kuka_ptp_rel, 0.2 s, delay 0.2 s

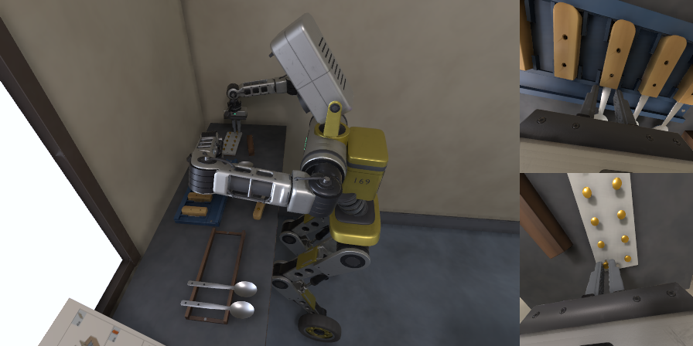R joints 87 60 -92 77 -90 84 -80, 496 -404 44, 0 0 -100, 99 12 0, 10. L joints 99 9 -109 84 -79 74 78, 450 -4 46, 0 0 -100, 12 -99 0, 28. Torso joints 318. Base. Camera 68 722 792, 20 -72 -66, -97 -24 -3

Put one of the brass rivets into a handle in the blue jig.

R: PTP_REL {A1 3.63, A2 -2.36, A3 -2.65, A4 3.18, A5 1.75, A6 0.67, A7 5.47}
R: GRIP(0.0)
L: PTP_REL {A1 2.47, A2 7.03, A3 -0.66, A4 7.80, A5 -0.16, A6 -0.04, A7 0.41}
SET_torso({t1 -0.8})
